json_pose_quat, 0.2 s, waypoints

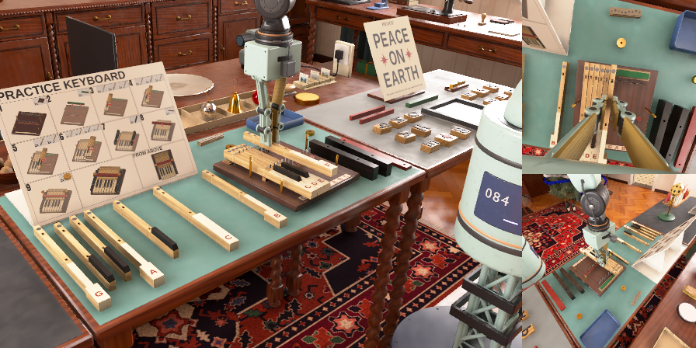R 388 -514 104, 0 0 -100, -100 -6 0, 11. Base. Camera 1240 386 624, -60 -66 -45, -75 66 3
{"arm": {"position": [0.388, -0.514, 0.104], "rotation": [0.000, 0.727, -0.687, -0.001], "gripper": 0.011}, "base": [0.000, 0.000, 0.000]}

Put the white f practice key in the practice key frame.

{"arm": {"position": [0.388, -0.514, 0.094], "gripper": 0.000}}
